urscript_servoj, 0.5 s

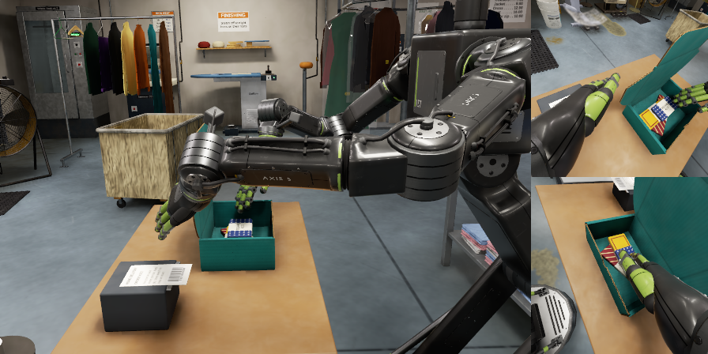R joints 41 29 -43 102 60 -88 16, 437 -85 100, -37 4 -93, 73 63 -27, 30, tips 56 104 75, 27 143 96, 4 153 102, -18 145 97, -40 123 85. L joints 66 45 -64 64 114 -66 3, 568 209 167, -40 -61 -69, -91 36 20, 28, tips 55 -104 74, 26 -141 100, 4 -153 102, -17 -145 97, -40 -123 85. Torso joints 435. Base. Camera 467 974 458, 0 -96 -28, -100 1 -2
servoj([0.7215, 0.5103, -0.7444, 1.7870, 1.0492, -1.5366, 0.2708]) # right
rq_move(176) # right
set_thumb([0.056, 0.104, 0.075]) # right
set_index([0.027, 0.143, 0.096]) # right
set_middle([0.004, 0.153, 0.102]) # right
set_ring([-0.018, 0.145, 0.097]) # right
set_little([-0.040, 0.123, 0.085]) # right
servoj([1.1445, 0.7884, -1.1193, 1.1113, 1.9956, -1.1453, 0.0576]) # left
rq_move(180) # left
set_thumb([0.055, -0.104, 0.074]) # left
set_index([0.026, -0.141, 0.100]) # left
set_middle([0.004, -0.153, 0.102]) # left
set_ring([-0.017, -0.145, 0.097]) # left
set_little([-0.040, -0.123, 0.085]) # left
set_torso([0.435])
set_base([0.000, 0.000, 0.0000])

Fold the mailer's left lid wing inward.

servoj([0.6754, 0.4617, -0.7907, 1.6933, 0.9758, -1.4344, 0.2252]) # right
rq_move(175) # right
set_thumb([0.056, 0.103, 0.075]) # right
set_index([0.027, 0.144, 0.096]) # right
set_ring([-0.018, 0.145, 0.098]) # right
servoj([1.1343, 0.7609, -1.1183, 1.1391, 1.9832, -1.1087, 0.0992]) # left
rq_move(178) # left
set_thumb([0.056, -0.104, 0.075]) # left
set_index([0.027, -0.144, 0.096]) # left
set_ring([-0.017, -0.145, 0.098]) # left
